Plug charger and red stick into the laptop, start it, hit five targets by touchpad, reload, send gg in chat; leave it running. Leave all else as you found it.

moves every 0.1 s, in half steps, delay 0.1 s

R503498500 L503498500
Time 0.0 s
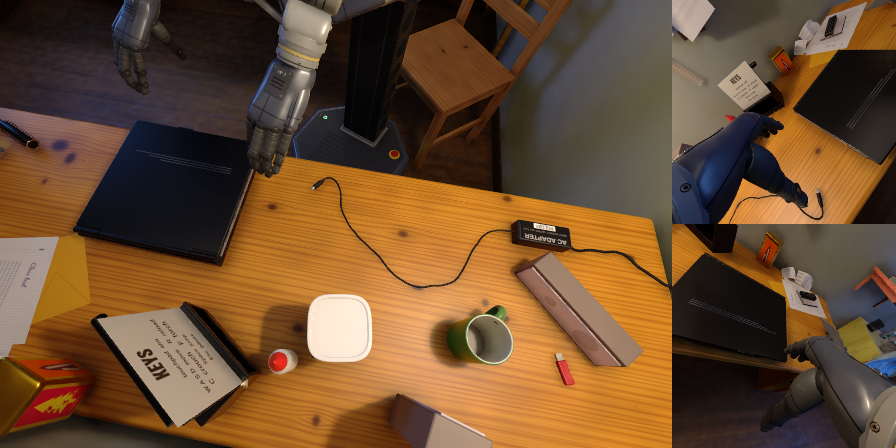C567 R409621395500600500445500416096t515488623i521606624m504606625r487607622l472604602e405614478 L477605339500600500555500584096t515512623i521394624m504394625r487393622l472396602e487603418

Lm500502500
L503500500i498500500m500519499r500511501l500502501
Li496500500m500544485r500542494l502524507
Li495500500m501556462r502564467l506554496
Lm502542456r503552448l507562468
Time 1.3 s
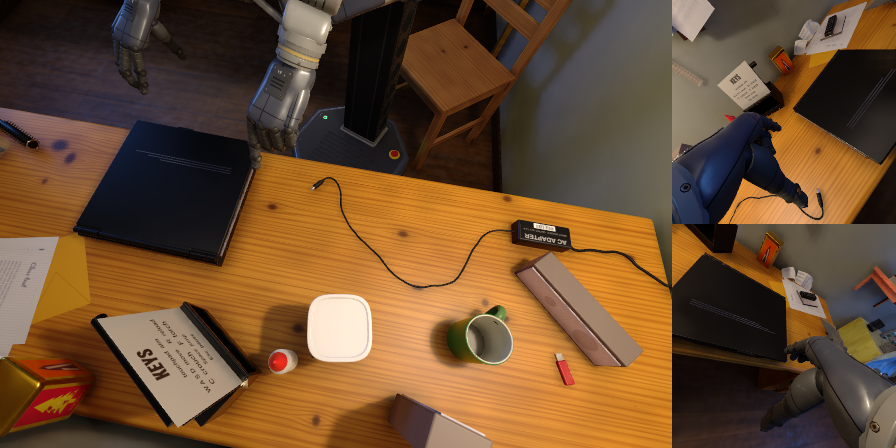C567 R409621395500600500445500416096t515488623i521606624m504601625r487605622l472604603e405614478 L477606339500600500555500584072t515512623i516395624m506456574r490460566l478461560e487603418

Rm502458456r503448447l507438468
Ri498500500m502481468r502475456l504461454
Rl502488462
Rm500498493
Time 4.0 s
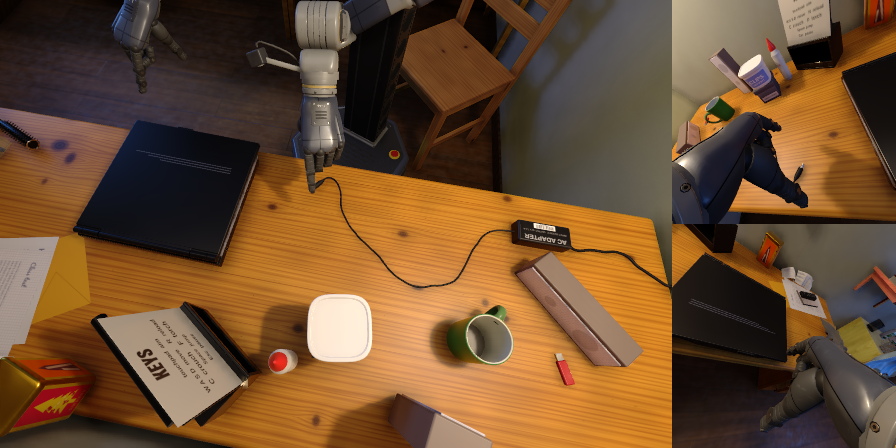C567 R409621395500600500445500416072t515488623i516605624m506544574r490540566l478539560e405614478 L489629343488599494485504599072t515512623i516394624m506456574r490460566l479461560e501624436

R495504464500492500500t500504501i500496501 L507508502498488504500t500488501i500511501
R491506446500490500500t500521504i500480504m500500498r500500498l501500498 L510512503500486503500t500488501i500512501
R488508436498490501500t500504501i500496501m501500500r501500500l501500500 L512516503500486503500t500489498i499513492
R486510433498490501500t500517502i500482502m500500498r500500499l500500499 L512518503500486503500t500489491i500514486
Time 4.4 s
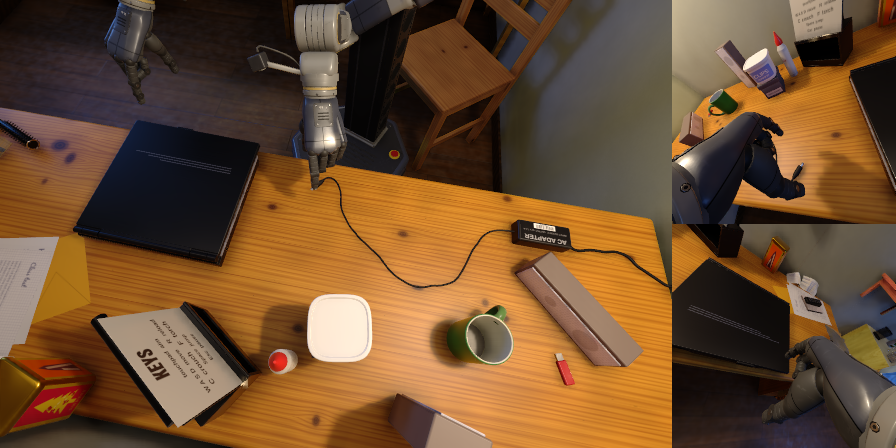C567 R407622386501600500450501413054t515500626i515593627m506544573r490540565l479539559e404613474 L490631344486599492476504597053t515500624i516407625m506456574r490460566l479461560e503625437

R486510433498490501500t501527499i501473498m500500497r500500497l500500498e497482460 L511516504500484503500t500487483i500513483
R489508433498490501500t500495498i500506498m500500501r500500501l500500501e497478457 L511516504500484503500t500490485i501510489
R489508433498490501500t500498499i500504499m500500501r500500501l500500501 L510518503500486503500t501489490i502510496
R487510431498490501500t499480498i499521498m500500502 L508518504500486503500t501489496i501509499e505502509
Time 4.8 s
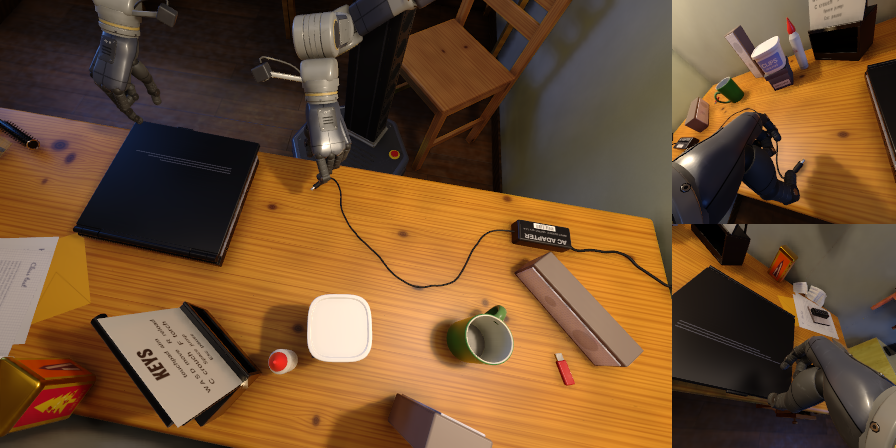C567 R403624370500600500457500410036t515512626i515582627m506544572r490540564l479539559e403609464 L492635344485598490465504594030t516485609i516424608m506456574r490460566l479461560e506627439

R486510433500490500500m500500501r500500501 L507518502500486503500t502490499i501505500
R487508434500490500500t500492499 L507516502500486503500t500497500i500503500
R489508433498492501500i500503500 L507518502500486503500
R489508433498492501500 L505518504500486503500t500501500
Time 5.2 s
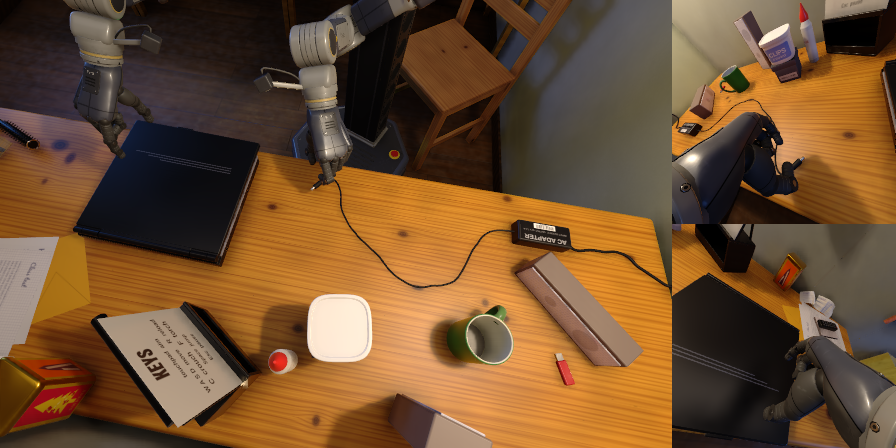C567 R400627355501600501464501407056t515498625i515595625m506544574r490540566l478539559e404605453 L493639345484598488455503589017t517476607i517431608m506456574r490460566l479461560e507628441

R486510433498490501500 L504518502500486503500t500499500
R486510433498490501500e518472448 L503518500500486503500t500497498i501505498m500500499r500500499l500500499
R487510434498490501500e521468446 L503520500501486502500t500498500i500501500m500500501r501500500l500500499
R487514434498490501500 L503520500502486503500t500497499i500503499m500500499
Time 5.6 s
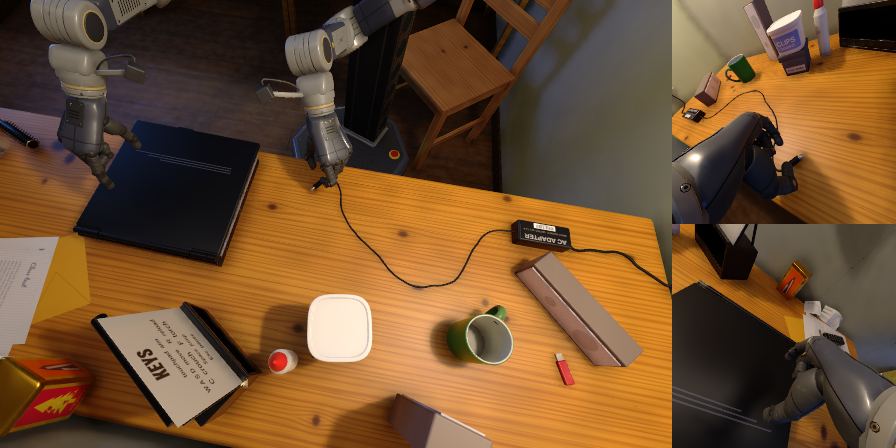C567 R397629342501600501470501405057t515498625i515596625m506544574r490540566l478539559e408600441 L493643345484598486447503585015t517475607i517433608m506456574r490460566l479461560e509629442

R488518439498490501500 L504518502501486504500t500500501i499498501m500500501r500500501l500500501
R493524462498490501500 L502518503500486503500i500498500l500500501
R499526486498492501500 L501516502500486503500
R500518497 L501514502500486503500
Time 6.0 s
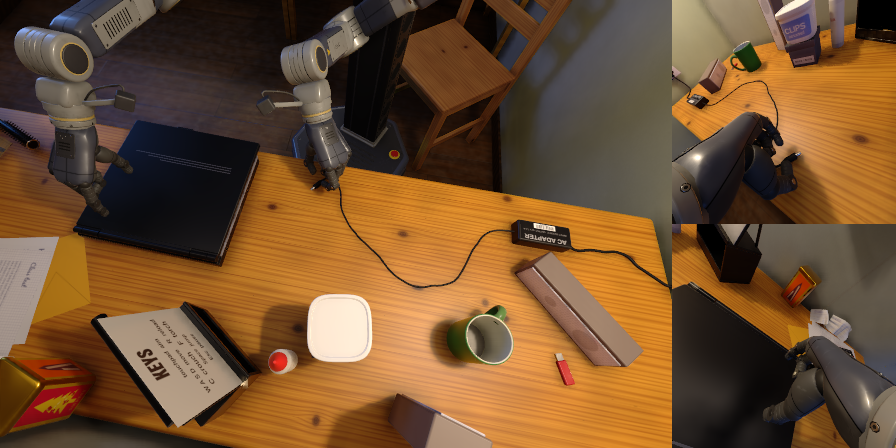C567 R394634329500600501479501402057t515498625i515596625m506544574r490540566l478539559e414594430 L493648345483597485437501578014t517474607i517433608m506457574r490460566l478461560e510629442

R501506502498498501500 L501510502500486503500
hold
hold
hold
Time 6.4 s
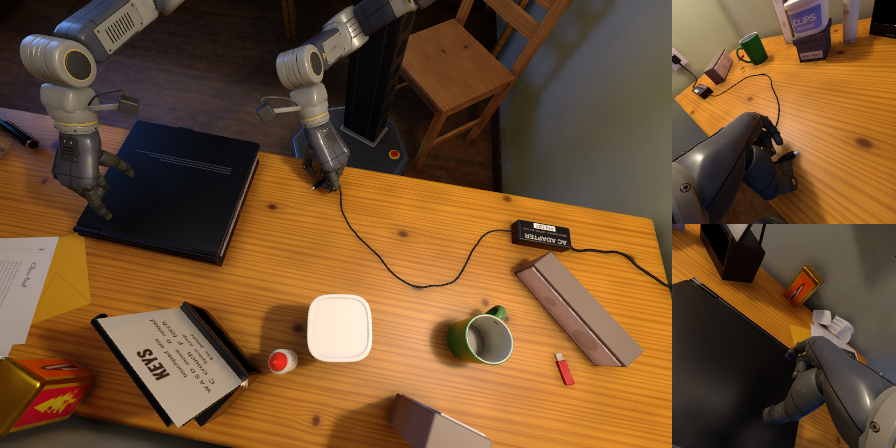C567 R394636329500600500480500402057t515498625i515596625m506544574r490540566l478539559e415596430 L493650345483597484431500573015t517474607i517432607m506457575r490460566l478461560e510629442

hold
hold
R504496502
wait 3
L501512502
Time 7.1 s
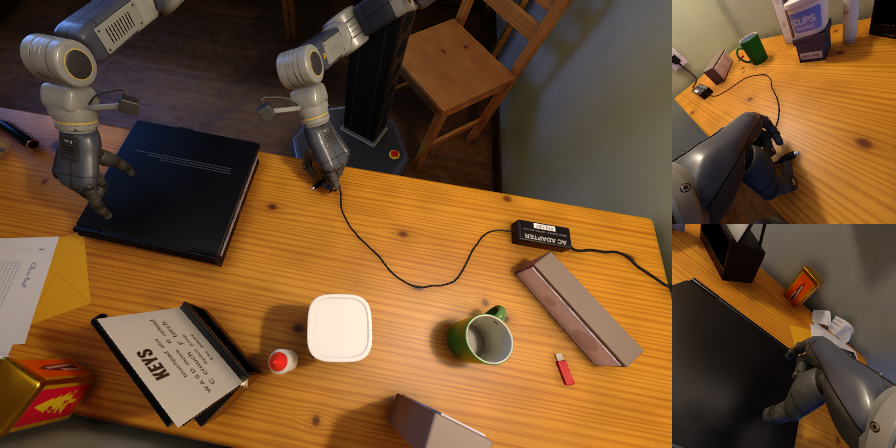C567 R394636329500600500480500402057t515498625i515596625m506544574r490540566l478539559e415596430 L493650345483597484431500573015t517474607i517432607m506457575r490460566l478461560e509629442

L502522503500502500500t501495499i500504500
L502524503
L501520502i500505500
L501512502t500498500i500505500
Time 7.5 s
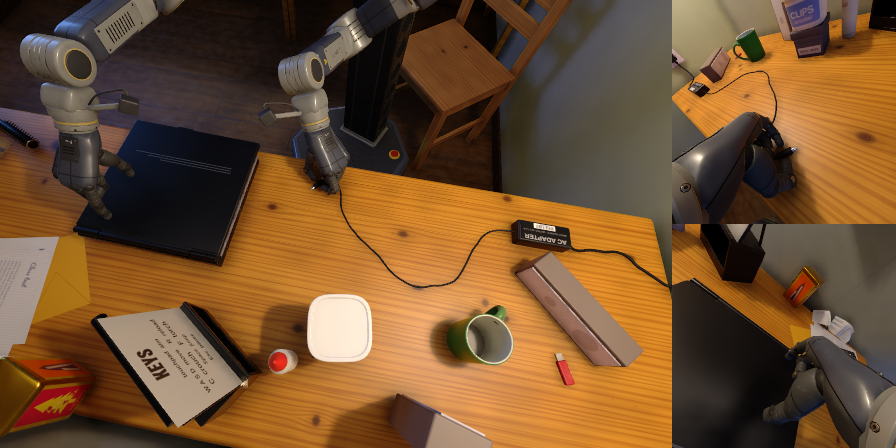C567 R394636329500600500480500402057t515498625i515596625m506544574r490540566l478539559e415596430 L493653345483597484432500573010t517471606i517435607m506457575r490460566l478461560e512631442

Li501505500
Lt500499501i501505501
Lt500498500i501505500
Lt499497500i500505500
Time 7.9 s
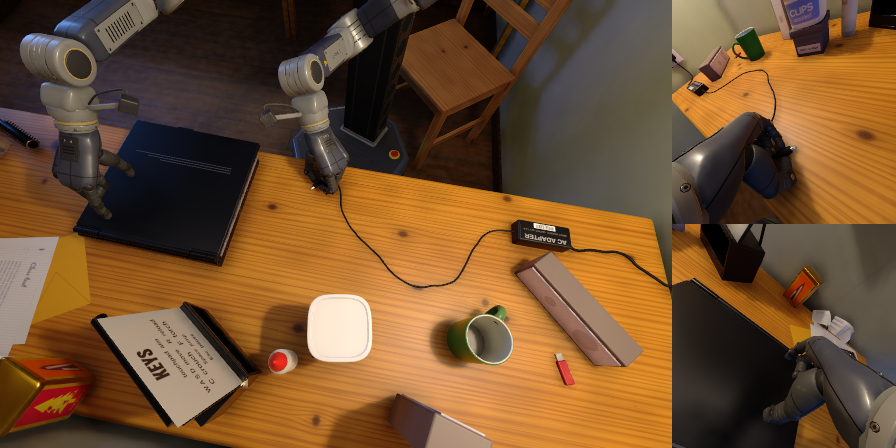C567 R394636329500600500480500402057t515498625i515596625m506544574r490540566l478539559e415596430 L493654345482597484432500573005t518469606i519441608m506457575r490460566l478461560e513632442

Lt499496500i500505500
Lt500498500i499500500
L503502500t500498499i500502499m500500499r500500499l500500499
L503496500t501495497i501506496m500500497r500500497l501500497
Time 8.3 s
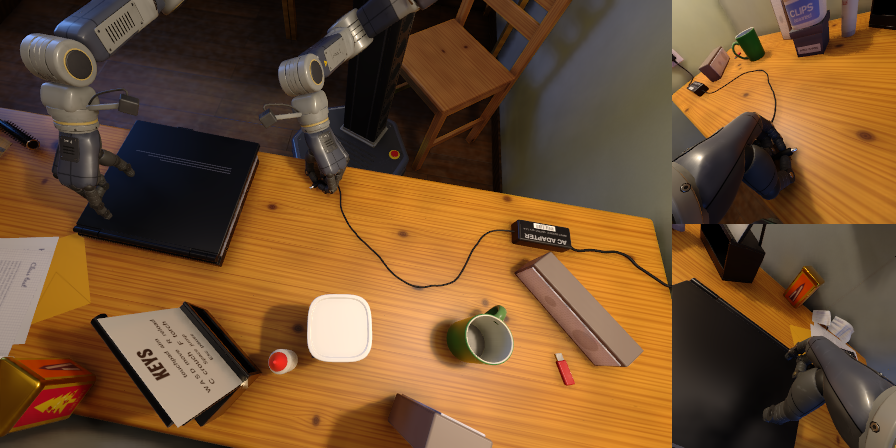C567 R394636329500600500480500402057t515498625i515596625m506544574r490540566l478539559e415596430 L493654345482597484432500573001t518466606i518443608m506457575r490460566l478461560e512631442

L503488500t501492496i502508495
Lt500494497i501507496m500500497r500500497
Lt500496499i501505499m500500497r500500497l501500497
L501498502t500497499i500504499m500500497
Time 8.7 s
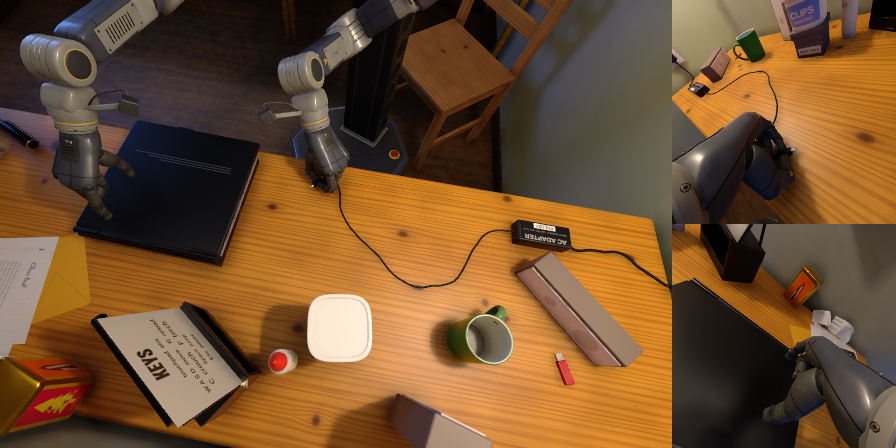C567 R394636329500600500480500402057t515498625i515596625m506544574r490540566l478539559e415596430 L493653345483597484432500573000t518465605i519445607m506456571r490460563l479461557e512631442

Lm500500497r500500497
L500496500500502500500t501496498i501505497m500500497r500500497l500500498
L495486491500516497500t501493496i502508495m500500497e488492494
L486476478501528492500t501491496i502509495m500500497r500499498l500499498
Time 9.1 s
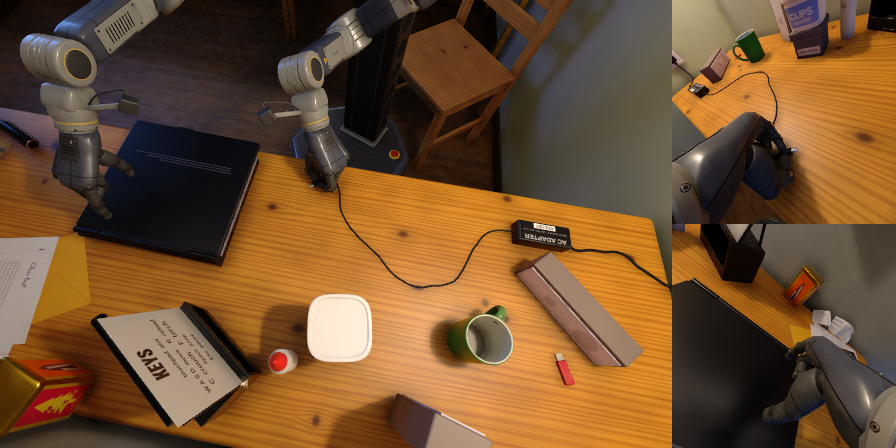C567 R394636329500600500480500402057t515498625i515596625m506544574r490540566l478539559e415596430 L493652345483597484434500575000t518465606i519444608m506456567r490460560l479461554e512631442

L473478458500534490500t501490496i502510495m500500497r500499498
L460488442501536492500l500499498
L455494436503536490500t501489495i501510494m500499498r499499498
L454496434501536489500t502487492i500512492l500499499
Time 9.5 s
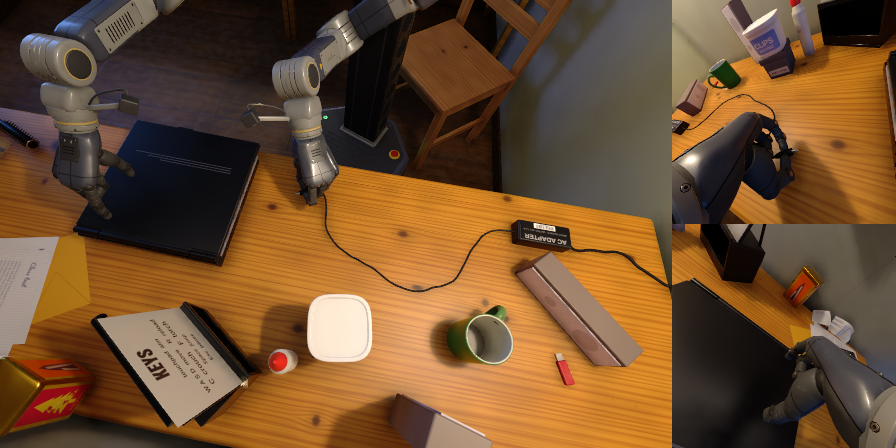C567 R394636329500600500480500402057t515498625i515596625m506544574r490540566l478539559e415596430 L486649335487599490455503589000t518465606i522446608m506456564r490459557l479459552e506628435

L453498436501536492500t502484491i499514491r500499499e469476443
L453498436501534492500t503483490i499515490r500498499e470472442
L454496434501534492500t504481489i503517488e475472438
L453496436501536492500t504480487i504519486e480470435
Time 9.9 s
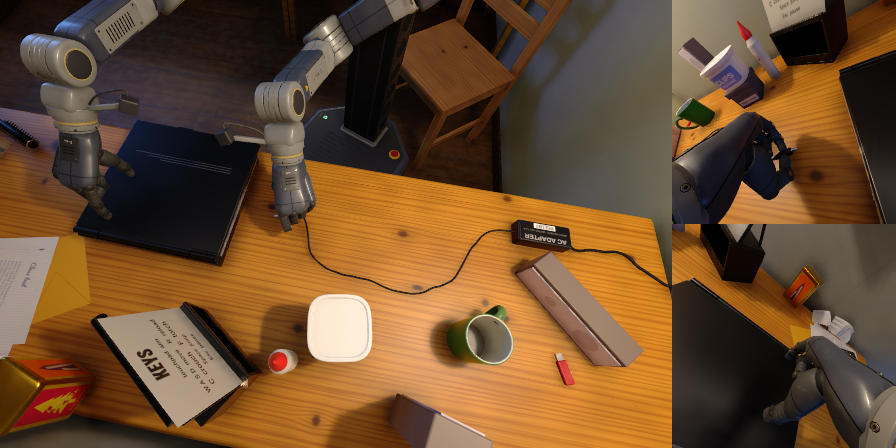C567 R394636329500600500480500402057t515498625i515596625m506544574r490540566l478539559e415596430 L475648320493600494481504598000t517464606i519445608m506455563r490458556l478459551e499623423

R502508503 L453498436501536492500e484468434
R502520503 L452500438501536492500
R502522503 L449504444501536492500
R503516500 L445508452501536492500
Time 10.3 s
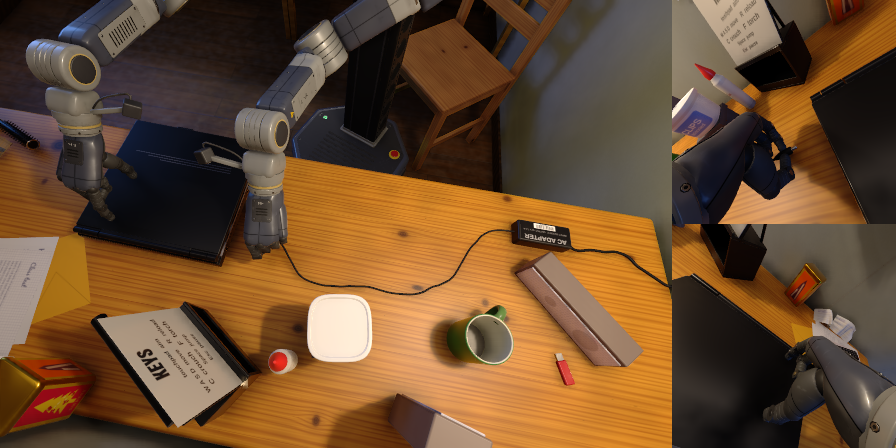C567 R394638329500600500480500402057t515498625i515596625m506544574r490540566l478539559e415597430 L466648308499600497505503600000t518464606i519445608m506455563r490457556l478459551e495615408

R504512502 L455510474501536492500
R507516502 L469512496499532493500
L485510504500520497500t502482489i504518487
L497504502t501486492i503514490m500499499r500499499l500499499
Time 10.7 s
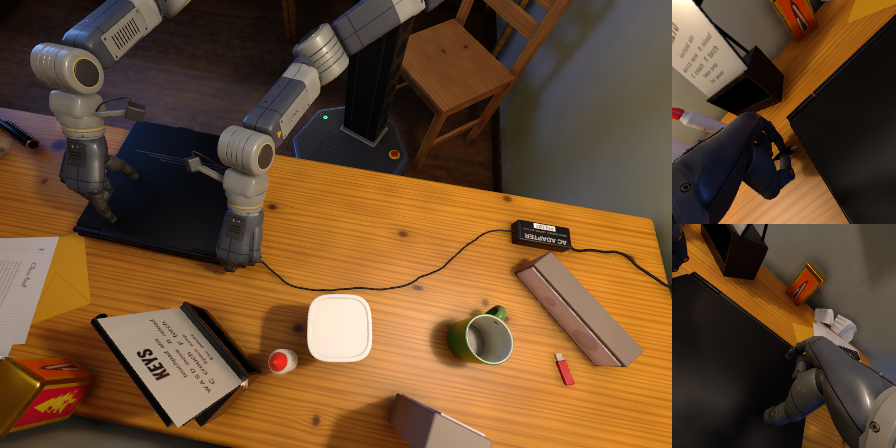C567 R394639329499600500480500402058t513497624i514596625m506544574r490540566l478539559e415597430 L456651302505600497533501595000t519464606i519445608m506455563r490457556l478459551e495611398

Rt502501500i501500500 Lt501491495i502510493m500499498
Rt503502500 Lt501491496i502510494m500499499
Ri502500500
Lm500500501
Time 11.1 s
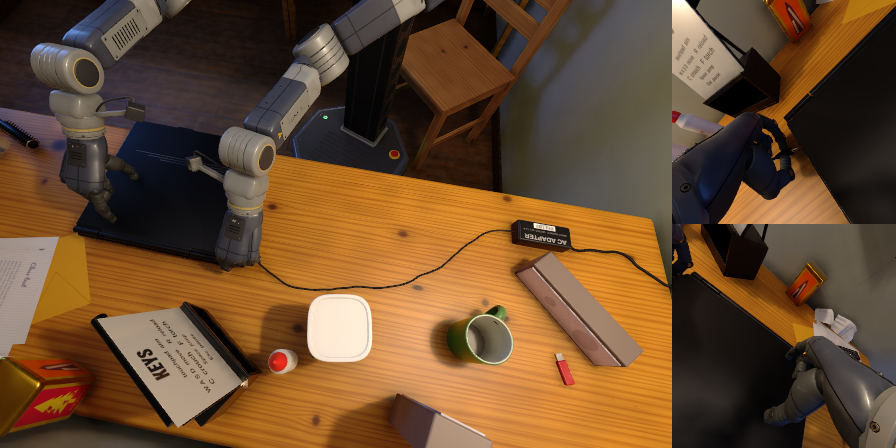C567 R394639329499600500480500402058t513497624i514596625m506544574r490540566l478539559e416597430 L456651302505600497534501594000t518465606i521445608m506454562r490456555l478458550e495611398

Rt504502501
Rt503503501 L494500499499500498500
L482502499498500494500
Rt504503501 L477502500498500494500
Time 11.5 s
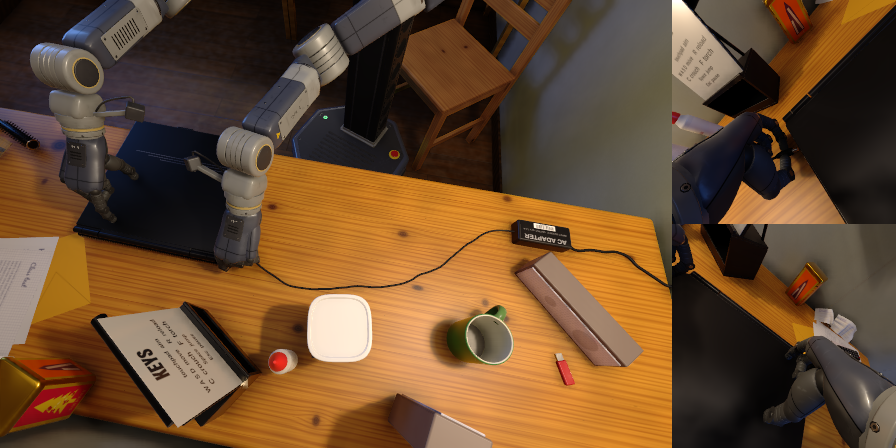C567 R394639329499600500480500402058t514497624i515596625m506544574r490540566l478539559e416597430 L455651302506600497534501594000t518465606i522446608m506454562r490456555l478458550e495611397

L484500502
L493496501
L494494499t503489494i499510493r500500501
Rt505504501 L496492498t504486492i500512491l500501501
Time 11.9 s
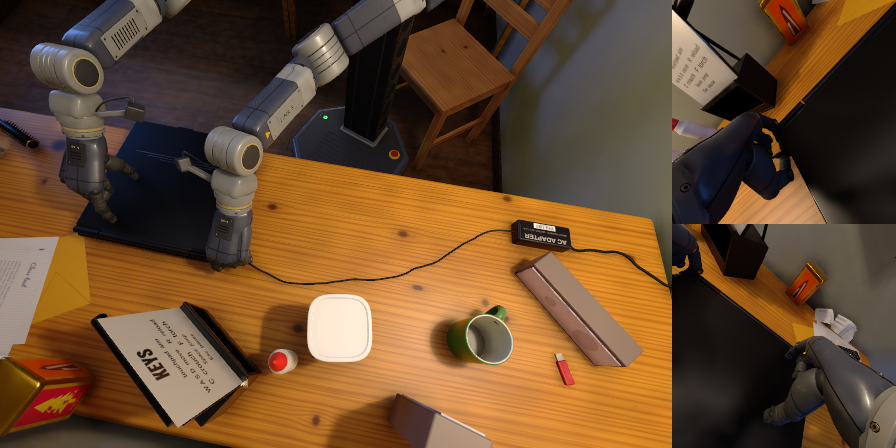C567 R394639329499600500480500402058t514497624i515596625m506544574r490540566l478539559e416597430 L452651301508600496534501594000t517465607i522446608m506454562r490456555l478458550e495609396

L496490495t504484490i500514490
Ri501499501 L499492496502498506500t504482489i502516489
L500496497505492516500t505480487i504517488
L502500499507486525500t505478486i504518487e496498505
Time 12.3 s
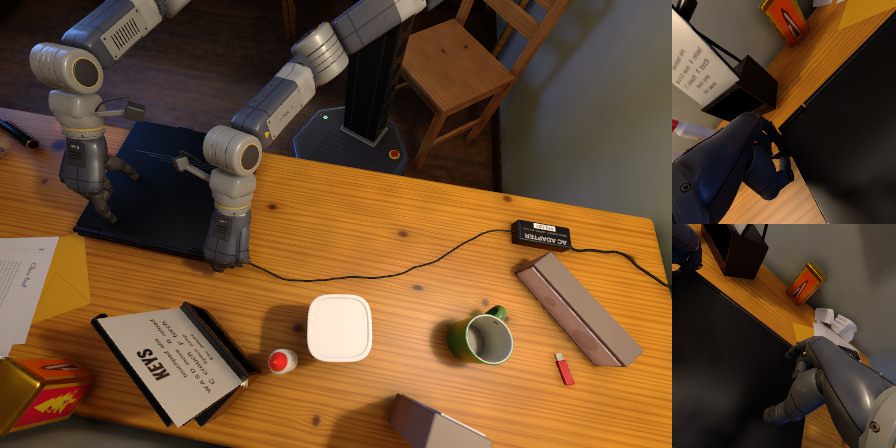C567 R394639329499600500480500402058t514497624i515597625m506544574r490540566l478539559e416597430 L452650301507600497534500594000t517466607i519446608m506454562r490456556l478459551e494608395

Ri501498500 L501504502508482529500t505478485
Rt501505501i500497501 L501504504508482529500
Rt500510501i500491501m500500498r500500498l501500498 L498506504507484525500
Rt500514501i500487501m500500497r500500497 L496506505505486516500
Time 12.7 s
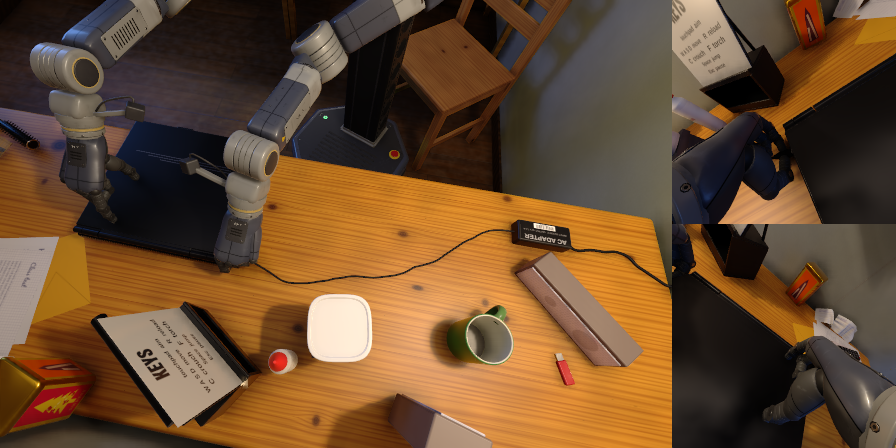C567 R394639329499600500480500402057t515497625i515596626m506544574r490540566l478539559e416597430 L452651302485599503521500598000t517465606i519446608m506454562r490456556l478459551e494610398

Rt501516501i501485501m500500497l501500497 L494504505501490504500
Rt501515501i501487501m500500497r500500497 L491504505
Rt501509501i501494501m500500497r500500497l501500497
Rt501503500i501499500m500500497
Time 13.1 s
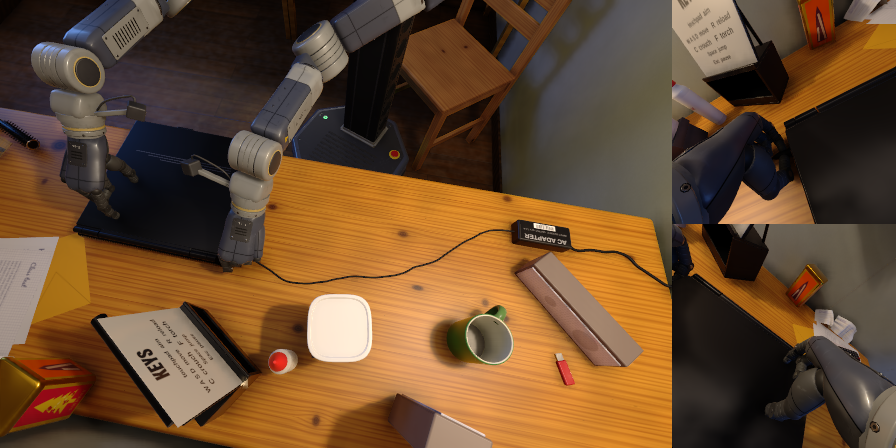C567 R395639329499600499480499402046t514504625i515587627m506544570r490540562l479539556e416597430 L451652303481598503515500599000t517465606i519446608m506454562r490456556l478459551e494611399

Rt501500500i500502500m500500497r500500497l500500498
Rt501498500i500504500m500500497r499501498l500501499
Rt501498500m500500499
Rt501497500i500505499r499501500l500501500
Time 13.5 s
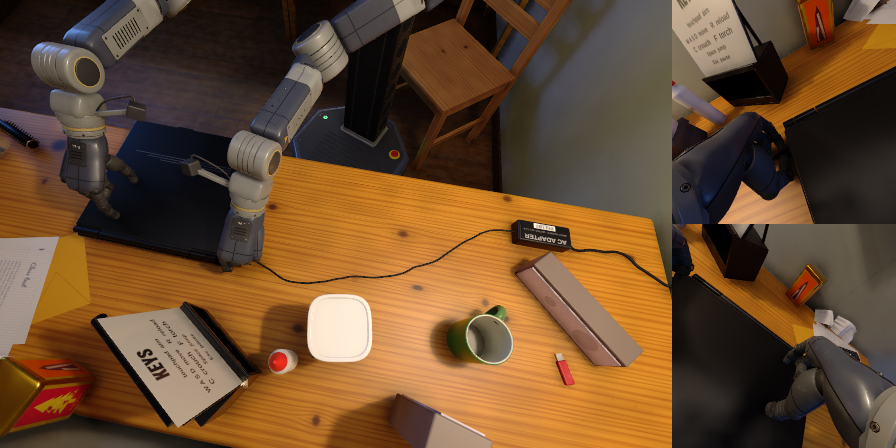C567 R395639329499600499480499402046t514505625i515587627m506544567r490540560l479539554e416597430 L451652303481598503515500599000t517465606i519446608m506454562r490456556l478459551e494611399

Ri500503499m500500502r500501501l500500501 L491500502499500496500
Rt501496500m500500503r500500502l500500502 L487500503499502493500
Rt501493499i500505499m500500506r500500503 L482500503499504496500
Rt501492499m500500506 L481500505499502498500
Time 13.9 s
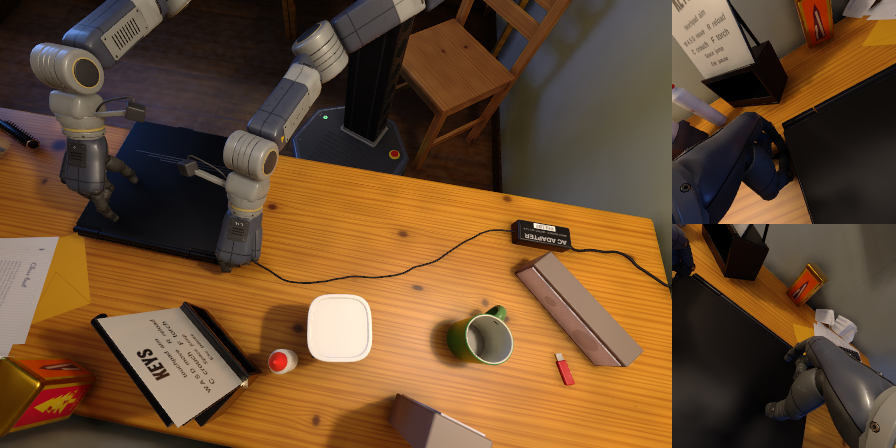C567 R395639328500600500480500402049t514504625i515592626m506544569r490541561l479540555e416597429 L451652302484599503516500599000t516465606i519446608m506454562r490456556l478459551e494610399

Rt501491499r500500502l500500502 L479500506
Rt502493499i501502500r500500502
Rt502495499r500500502 L479498506
Rr500500502l500500502
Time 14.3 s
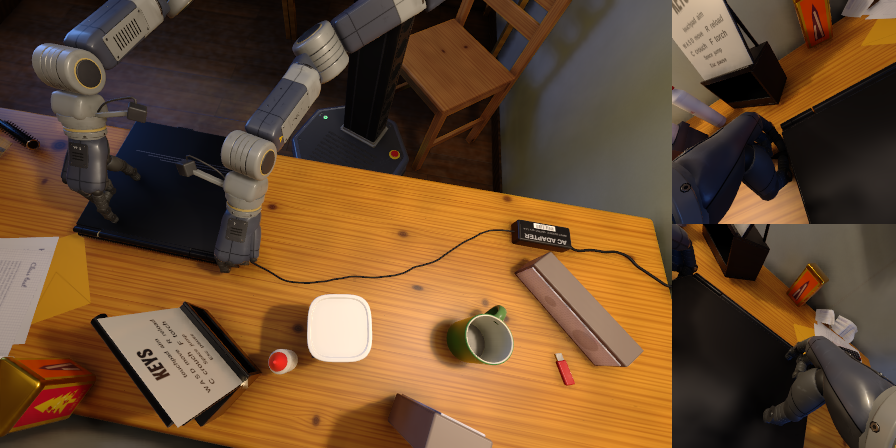C567 R395639329499600500480500402059t515496624i515596625m506544574r490541564l478540557e416597430 L451652302485599502516500599000t515464606i519446608m506454562r490456556l478459551e494610398

Rr500500502 Lt505480487i504519485
Rt501499500i500501500
Rt501500500l501499501 L482500506
Rt500501501 L491500505
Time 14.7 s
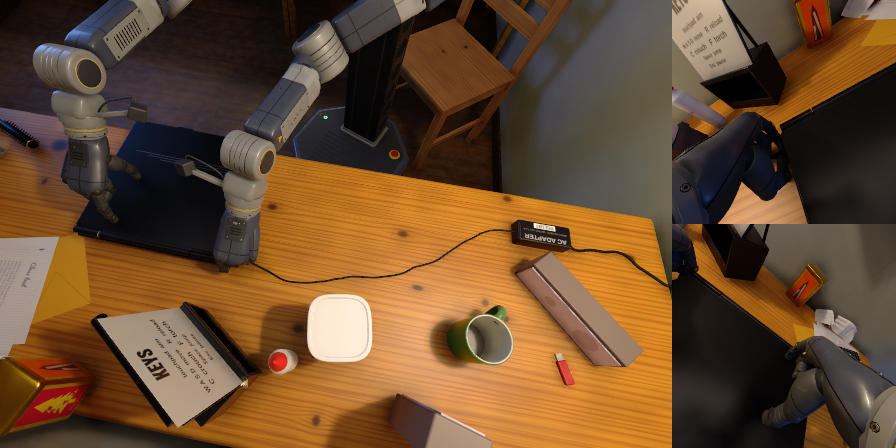C567 R395640329499600499480499402060t516495624i515596625m506544574r490541566l478540559e416598430 L450652302485599502516500599000t513464606i519446608m506454562r490456556l478459551e494610398

Rt500502501 L502500503
L507500502
Rt499503500 L508500501
L507500499t505483490i503516488r499500499l501499499
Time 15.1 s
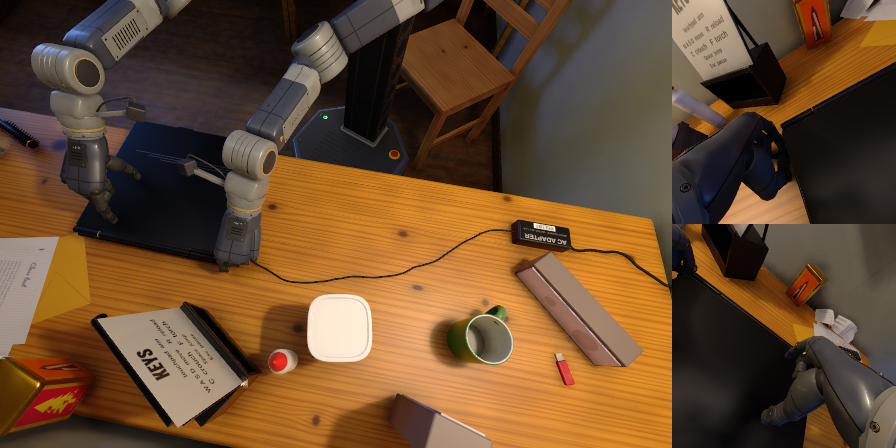C567 R395640329500600499480499402061t517495624i516597625m506544574r490541566l479539560e416598430 L451652302484599502517501599000t515464606i519446608m506454562r490456556l478459551e494611399

Rt498504500i499499500 L506500501t504487493i502512492m500500499l500499499
Rt498504501 Lt503491495i501509494
Ri499498500
Rt497505501
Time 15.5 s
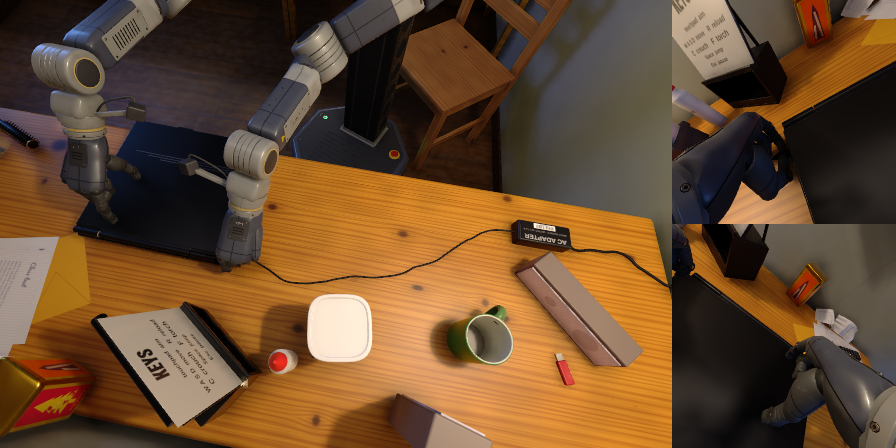C567 R395640329500600500480500402060t516495624i515598625m506544574r490541566l479539560e416598430 L451652303485599502517500599000t516465606i519445608m506454562r489457555l477458550e494611399

Ri499497501 L502500499500498500500t503490495i502510494m500500501
Rt497506501i500497501 L501500502500488500500t503487493i503512492
L498500507500478500500t503491495i502509494
Rt498507501i501496501 L493500508500482500500
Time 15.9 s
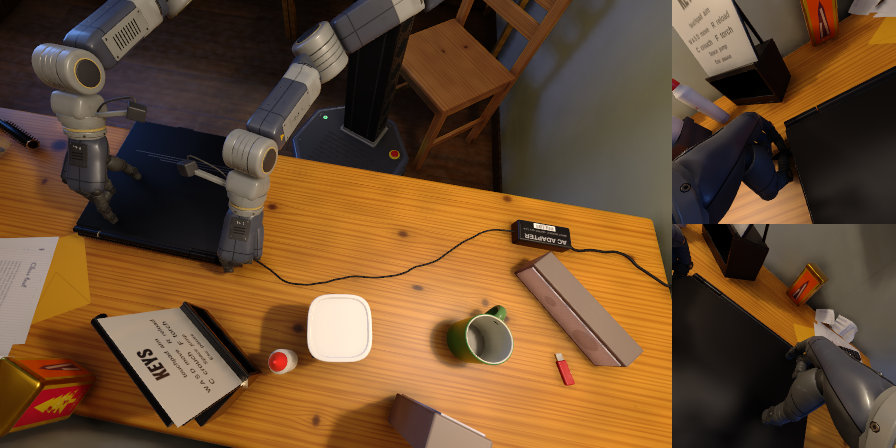C567 R395640329500600500480500402060t515495624i514597625m506544574r490541566l479539560e416598430 L452652303485599501511500599000t516465606i519445608m506454562r489457555l477458550e494611399

L488500504t503488495i503511493
Rt498508501 L484500505501500502500t503486493i503513491l501501501
L482500503501504504500t504484492i504515490
L485500504t505483490i504517488
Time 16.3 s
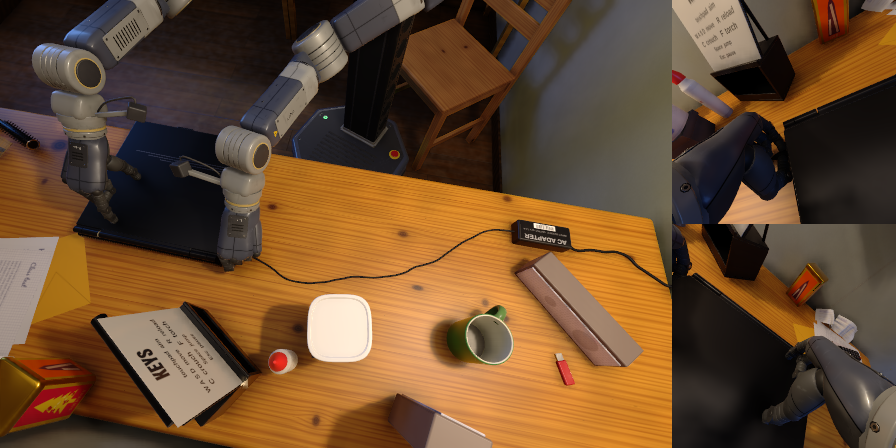C567 R395640329500600500480500402060t515496624i514597625m506544574r490541566l479539560e416598430 L451652303484599501505500600000t514464605i519445608m506454562r489457555l478458551e494611400

Rt498509500i501495500 Lt506481488i505518486
Lt506480488i504519486
hold
Rt498509501
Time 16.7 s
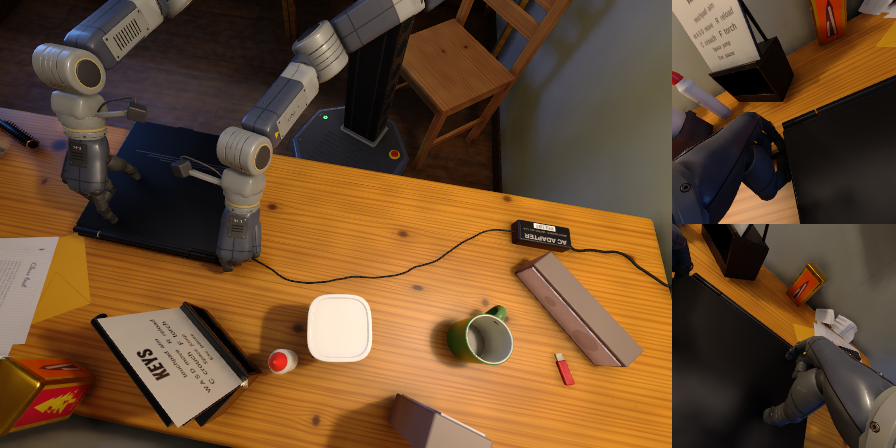C567 R395640329500600500480500402058t514497624i515596625m506544574r490541566l479539560e416598430 L450652303483599501506500600000t514464605i519445608m506454562r489457556l478459551e494611400

Ri501496501 L488500507
Rt499508501i501496501 Le495492504
Rt499507501
L488500507
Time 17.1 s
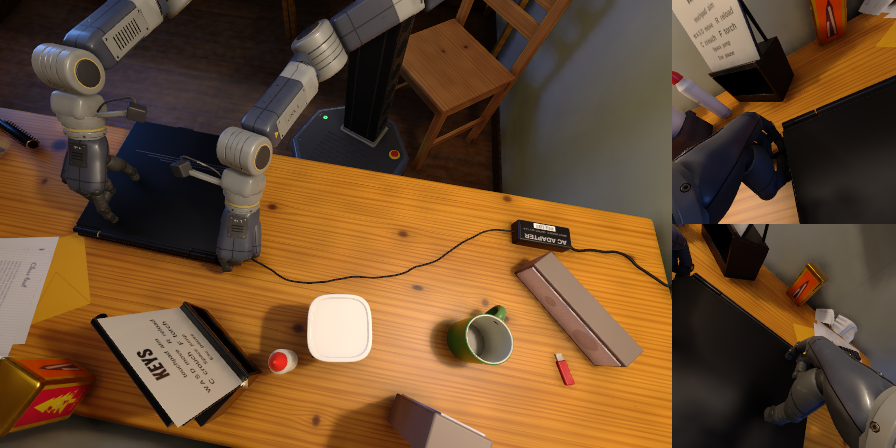C567 R395639329500600500480500402056t514499624i515596625m506544574r490541566l479539560e416597430 L450652303483599501506500600000t514464605i519445608m506454563r489457556l478459551e494610400

R498500501 L498500501500500500500
Rt500506501
Rt500502501
Rt501498500
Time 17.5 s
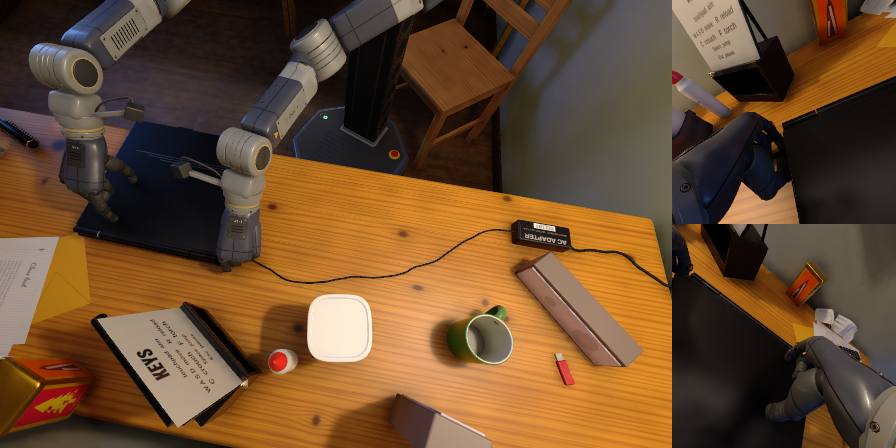C567 R395639328500600500480500402050t514503625i516593626m506544574r490541566l479539560e416597430 L450653303483599501505500600000t514464605i519445608m506454563r489457556l478459551e493610400

Rt501496500i500502500
R502504503t501495500i499503500
R501512504t501495500i499503500 L491500507500502500500
R501522504t501496499i499502499 L484500512
R502524506i500501500 L483502513500504500500
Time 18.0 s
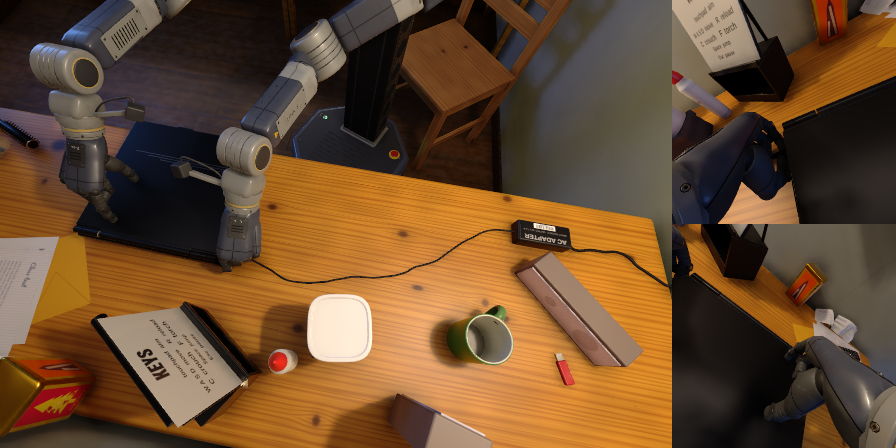C567 R395639328500600500480500402054t514500625i515595626m506544574r490541566l479539560e416597430 L450652303483599501505500600000t514464605i519445608m506454563r489457556l478459551e493610400

R501524507t502497499 L483504511
Rt504497499 L482504509500506500500
Rt504497500
Rt504497500 L489504506
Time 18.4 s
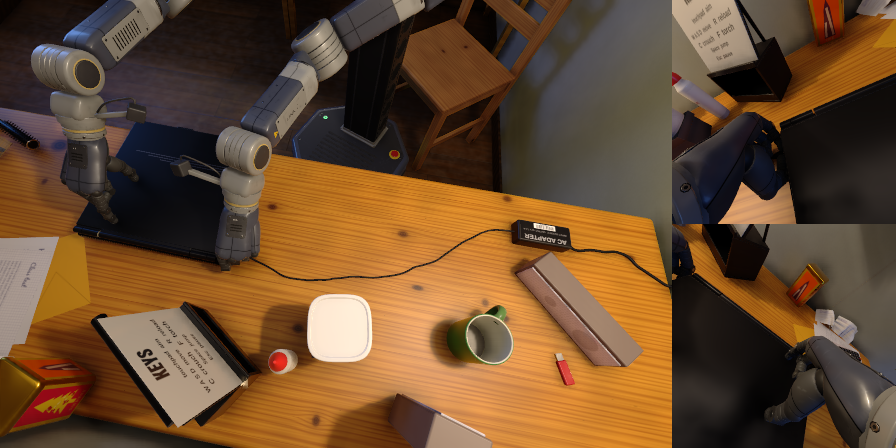C567 R395639328499600500481500402056t513499624i515596626m506544574r490541566l479539560e416597429 L449653303483599501507500600000t514463605i519445608m506454563r489457556l478459551e493610400

hold
hold
Rt504497500i500499499 L485502507
L483502508500504500500
